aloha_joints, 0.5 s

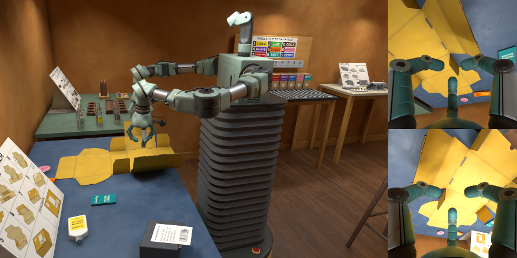R joints 80 38 -81 97 120 -108 1, 522 -178 176, 0 11 -99, -1 99 11, 44, tips 0 -30 132, 26 15 132, -26 15 132. L joints 82 35 -84 88 118 -102 -5, 557 167 173, 3 -12 -99, -1 99 -12, 32, tips 0 24 131, 20 -12 131, -21 -12 131. Torso joints 424. Base. Camera 692 1283 660, -29 -89 -35, -95 30 5
[1.434, 0.607, -1.470, 1.538, 2.059, -1.776, -0.082, 0.22, 0.000, 0.024, 0.131, 0.020, -0.012, 0.131, -0.021, -0.012, 0.131, 1.391, 0.669, -1.405, 1.685, 2.087, -1.877, 0.015, 0.31, 0.000, -0.030, 0.132, 0.026, 0.015, 0.132, -0.026, 0.015, 0.132, 0.424, 0.000, 0.000, 0.000]

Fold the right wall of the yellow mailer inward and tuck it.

[1.370, 0.282, -1.478, 1.052, 1.857, -1.720, -0.257, 0.24, 0.000, 0.025, 0.133, 0.022, -0.013, 0.133, -0.022, -0.013, 0.133, 1.373, 0.371, -1.528, 1.632, 1.975, -1.878, 0.274, 0.31, 0.000, -0.030, 0.132, 0.026, 0.015, 0.133, -0.026, 0.015, 0.133, 0.424, 0.000, 0.000, 0.000]
